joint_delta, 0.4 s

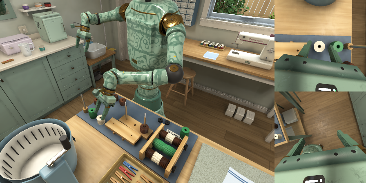R joints 56 65 -49 131 96 -105 -100, 434 -270 220, 43 8 -90, 19 -98 0, 110. L joints 58 46 -70 95 63 -81 -99, 564 271 71, 49 6 -87, 10 -99 -1, 58. Torso joints 417. Base. Camera 728 829 650, -46 -64 -62, -81 59 0

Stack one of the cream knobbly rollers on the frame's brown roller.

L473487492466455552487500 B500500500
